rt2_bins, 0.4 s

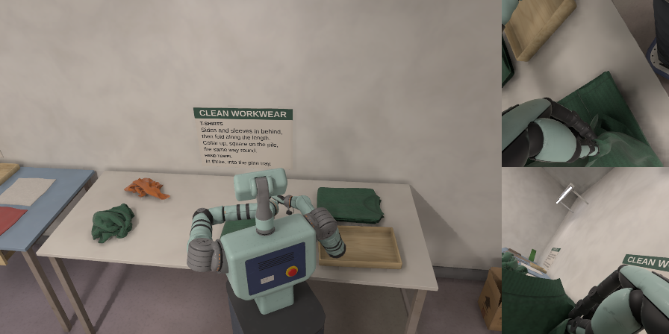R 523 -194 162, 38 64 -67, 67 31 68, 0, tips 13 27 104, 18 38 104, 3 37 104. L 326 -86 161, 34 58 -74, -11 80 58, 0, tips 14 -41 104, 19 -52 105, 4 -49 105. Base. Camera -964 363 1449, 79 -26 -55, -35 -93 -6

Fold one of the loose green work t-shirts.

0 118 109 98 139 122 128 254 128 128 128 128 128 128 128 128 128 118 109 98 136 123 129 255 128 128 128 128 128 128 128 128 128 128 128 128
